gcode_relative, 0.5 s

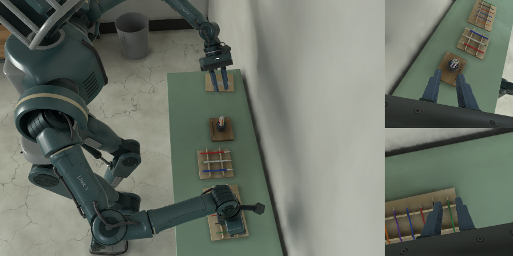R 552 -405 54, 31 2 -95, 6 -100 0, 24. L 548 89 162, 17 -64 -75, -97 -26 0, 28. Base. Camera 374 -865 1154, 4 61 -79, 100 -8 0

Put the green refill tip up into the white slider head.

T1 G91 G1 X6.1 Y3.3 Z-27.4 A0.0 B0.0 C0.0 S14.4
